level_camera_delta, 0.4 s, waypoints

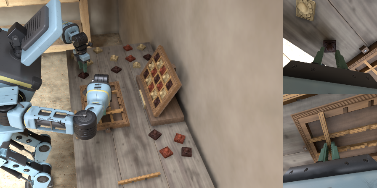R -167 1188 1210, 0 100 -1, -21 1 98, 11. L -326 1180 1580, 0 100 0, 66 0 -75, 36. Base. Camera 1238, 2 66 75, 100 -3 0

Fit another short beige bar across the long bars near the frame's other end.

R500510500500501500489 L500500500499501500500 B499500500
